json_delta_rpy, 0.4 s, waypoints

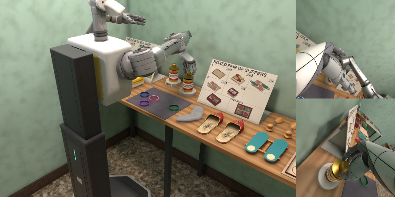R 735 -32 161, 0 -1 -100, -4 -100 1, 37, tips 14 24 134, 26 77 135, 6 78 135, -11 45 67. L 508 214 514, 25 -96 -16, -95 -27 13, 104, tips 9 10 133, 25 -112 135, 6 -113 135, -11 -113 131. Base. Camera -659 -992 857, 63 61 -47, 69 -72 -1

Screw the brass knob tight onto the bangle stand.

{"right": {"position": {"x": -1.1, "y": -1.0, "z": 0.8}, "rotation": {"roll": 0.3, "pitch": 0.4, "yaw": 29.9}, "grip": 0.37, "thumb": {"thumb_x": -0.2, "thumb_y": -0.3, "thumb_z": 0.0}, "index": {"index_x": -0.8, "index_y": 0.3, "index_z": 0.0}, "middle": {"middle_x": 0.0, "middle_y": -0.1, "middle_z": -0.1}, "ring": {"ring_x": 0.0, "ring_y": -1.6, "ring_z": 4.7}}, "left": {"position": {"x": 0.0, "y": -0.5, "z": 0.1}, "thumb": {"thumb_x": 0.0, "thumb_y": -0.1, "thumb_z": 0.0}}}
